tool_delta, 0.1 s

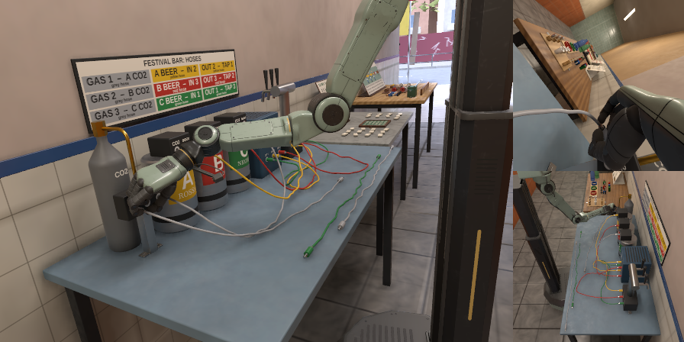R -335 363 846, -59 81 0, -47 -34 -82, 4, tips 22 39 128, 24 73 130, 8 51 87, -14 48 77. Base. Camera 1309, -3 31 95, 100 9 0

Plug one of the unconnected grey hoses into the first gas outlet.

R504501496500501500506t500497500i499506501m500501503r500500503
